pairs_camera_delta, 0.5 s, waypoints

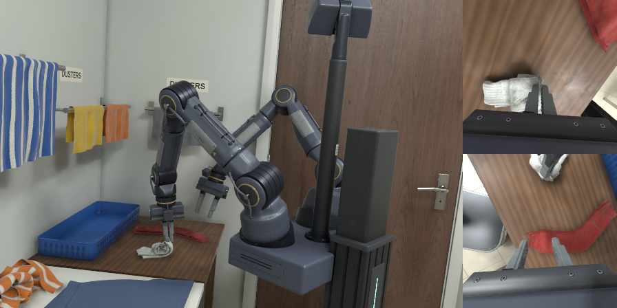R -103 217 1611, -34 94 -5, -88 -30 38, 44. L -215 291 1487, 4 98 17, 96 -9 25, 5. Base. Camera 552, 8 -99 -13

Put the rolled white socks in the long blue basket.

R: position x=+0 y=+0 z=+0 | L: position x=-24 y=-31 z=-22 rotation rx=+12.1 ry=-4.0 rz=-31.3 grip=-4 | base forward=+0 left=+0 turn_left=+0.0
